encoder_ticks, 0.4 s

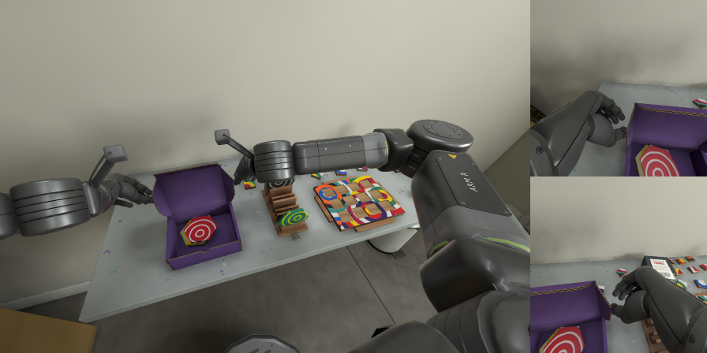R joints 92 45 -91 125 42 -80 126, 492 -109 163, 27 43 -86, 85 -53 0, 12, tips 14 34 124, 21 61 125, 4 61 125, -12 62 122, -27 63 109. L joints 115 46 -119 122 -133 56 -51, 504 123 164, 22 -47 -86, -91 -41 -1, 12, tips 15 -34 124, 21 -60 126, 4 -61 125, -12 -62 121, -28 -63 109. Torso joints 293. Base. Camera 91 -30 548, 68 -27 -68, -36 -93 2
3091,2564,1012,3466,2531,1138,3485,12,14,34,124,21,61,125,4,61,125,-12,62,122,-27,63,109,3361,2574,692,3438,536,2690,1465,12,15,-34,124,21,-60,126,4,-61,125,-12,-62,121,-28,-63,109,293,0,0,2048

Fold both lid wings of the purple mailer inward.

3090,2557,1015,3449,2549,1219,3381,13,16,32,124,21,60,125,4,61,125,-12,62,122,-27,63,109,3363,2573,687,3416,563,2596,1350,13,15,-33,125,21,-61,125,4,-61,125,-12,-62,121,-28,-63,109,292,0,0,2048
